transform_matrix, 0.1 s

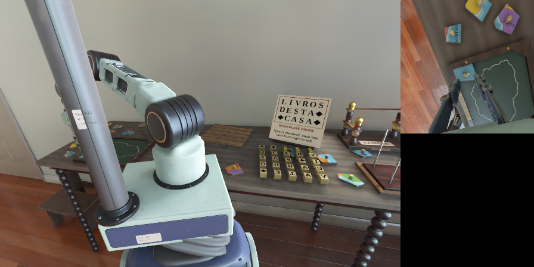R 502 494 76, 0 1 -100, 92 -40 0, 41. Base. Camera -397 -31 488, 91 -6 -42, -9 -99 -7
matrix: 0.399 0.917 0.002 0.502 0.917 -0.399 0.012 0.494 0.012 -0.003 -1.000 0.076; gripper: 0.041
base: 0.000 0.000 0.000

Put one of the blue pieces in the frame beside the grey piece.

matrix: 0.356 0.935 0.001 0.509 0.935 -0.356 0.012 0.454 0.011 -0.003 -1.000 0.085; gripper: 0.070
